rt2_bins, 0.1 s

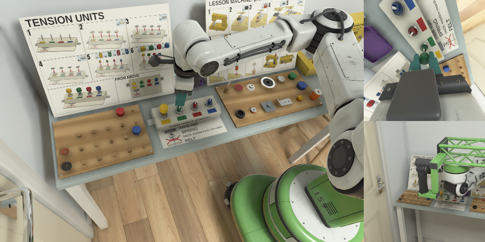R 512 -400 94, 0 0 -100, 32 95 0, 25. Base. Camera 722 42 704, -26 -49 -83, -95 30 12

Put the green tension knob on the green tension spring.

0 127 128 125 127 128 130 203 128 128 128
